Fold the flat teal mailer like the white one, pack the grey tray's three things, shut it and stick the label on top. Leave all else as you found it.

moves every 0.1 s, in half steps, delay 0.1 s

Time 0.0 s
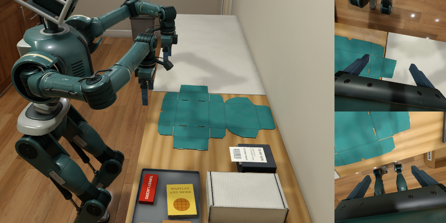C533 R482662532500600500489500401110e452618464 L500661614501600499513500599110e457617675

hold
R500494500 L500494500
R500482500e500482500 L500482500e500482500
R500464500e500464500 L500464500e500464500
R500452500e500454500 L500452500e500454500
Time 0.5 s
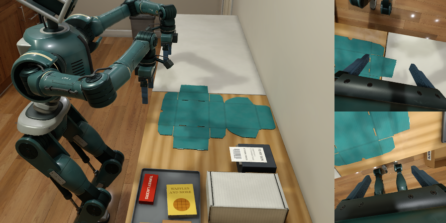C533 R482659532500600500489500401110e452617464 L500658614500600499513501599110e457616675

R500446500e500452500 L500446500e499454498
R500452500e500456500 L500452500e500456500
R500458500e500458500 L500458500e500458500
R500466500e500462500 L500466500e500460500
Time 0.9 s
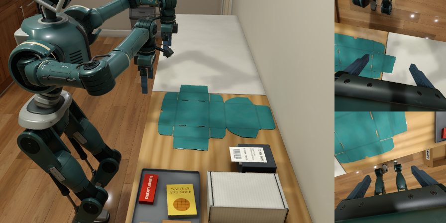C533 R482648532500600500489500401110e452607464 L499648614501600500513500599110e457606675

R500480500e499470498 L500480500e501470502
R500494500e499486496
hold
hold
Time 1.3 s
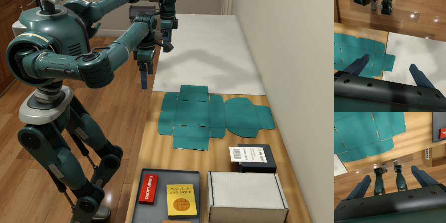C533 R482645532500600500489500401110e452601464 L499644614501600499513500599110e457600675

hold
hold
B505503498
B516508495
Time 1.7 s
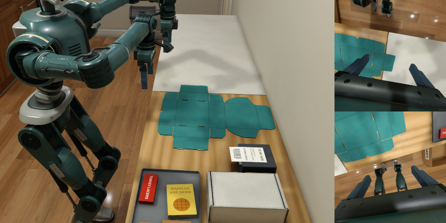C533 R482645532500600500489500401110e452601464 L500644614501600499513500599110e457600675

B529515491
B535518489
L504502501 B530515491
B516508495
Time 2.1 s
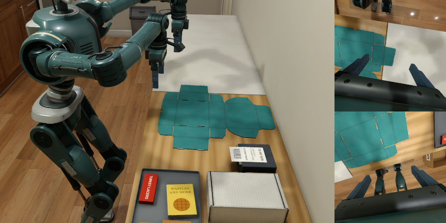C533 R494645534500600500486500401110e460601466 L514645615500600499515501599110e470600678

hold
hold
hold
hold
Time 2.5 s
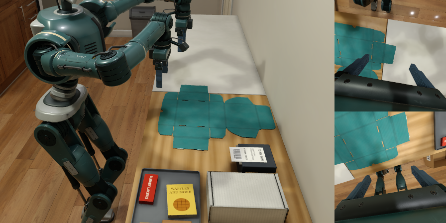C533 R495644535500600500486500401110e464601467 L515644615501600499516500599110e475600678

hold
hold
R521508487501520497460 L520512498497472499460
R546520474503542497460 L545524496494442496460
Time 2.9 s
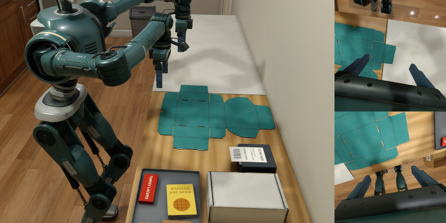C533 R496645534501600500484500401109e463601467 L516644615501600499514501599110e475600678

R567530461504560494460 L559532495494426494460
R576532456506570492460 L561532495494424494460
R581532452506574492460 L559534495494422494460
R587534450506576492460 L559532495494422494460e517502480
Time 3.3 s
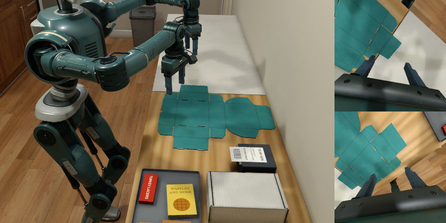C533 R510651526506600502443505418073e462604465 L528651614505600496462506592075e478602676

R587536450506578492460 L562532496494422494460
R584536449506578492460 L562530496493422492460
R584536449506578492460 L560536497493422492460
R585540451506576492460 L560540497491422492460
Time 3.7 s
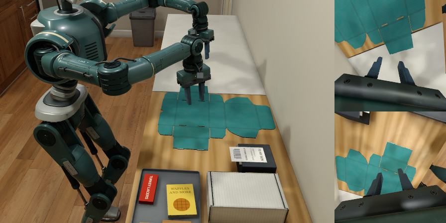C533 R531659514513599502406513470033e465609467 L543659613513599496414513550034e483604669

R577562458504566492467 L558562498494428494465
R563584467504552492500 L552582498494440496500
R540594481503530495500 L534592500497464497500
R520588491 L517588501499486498500
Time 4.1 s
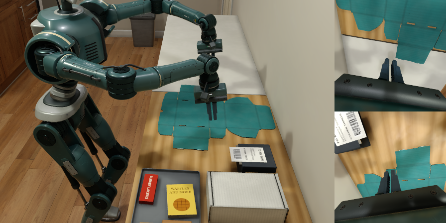C533 R544672507517599499402517507001e468614471 L553672613516599498402517511003e487609664

R509570501 L506572500499498498500
R504552501 L504552499
R501528502 L502528499
hold
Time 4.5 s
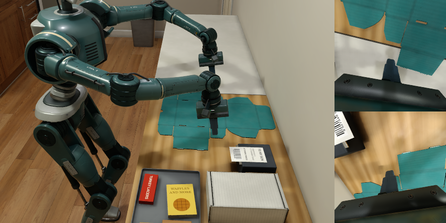C533 R546686507517599499402517508000e469622474 L554686613517599498402517508000e489616661

R499500503
R500500500
R500504500 L500502500
R498520501 L497520499
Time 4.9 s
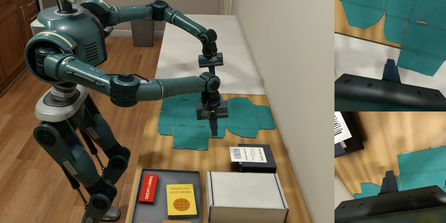C533 R545687507517598499402517508000e469622474 L554686613517598498402517508000e489617661

R497540503500502500500 L493540498e503506495
R497550503 L493550498e504512492
R499550503 L496548499e504518492
R500540500 L496540499e503524495
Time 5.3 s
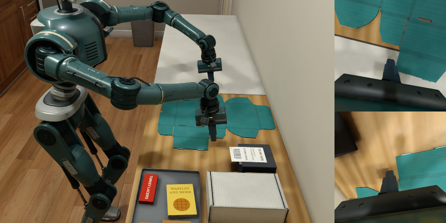C533 R545695507517598499402517509000e469625475 L553694612517599498402517508000e489618661

R498526501e501506504 L497526499e501514497
R487512500 L490512501
R477508501 L480506502
R466508500 L467506502
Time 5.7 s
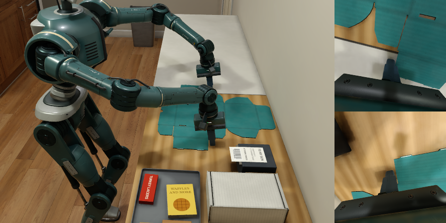C533 R544699508518598499402518509000e469627475 L552699612518598498402518508000e489621660

R457508504499500503500 L459506503503500501500
R451508504 L453506503
R448508502 L451506504
R446508503 L446506503
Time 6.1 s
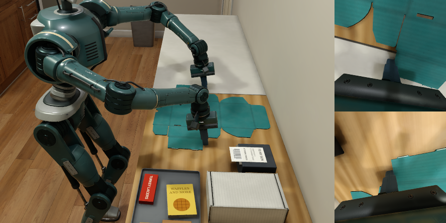C533 R537699508519598498402519508000e466626469 L545699612519598499402519508000e487620665

R446508503 L446506503
R444508504 L446506503
R446508503 L449506504
R451508504 L451506504
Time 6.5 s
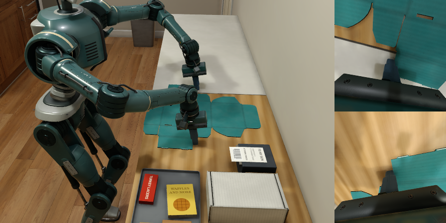C533 R527699509519598499402519509000e461626463 L535699613519598499402519508000e483619671

R453508503 L455506504
R456508502 L459506503
R465508501 L465506503
R477508501 L477506501
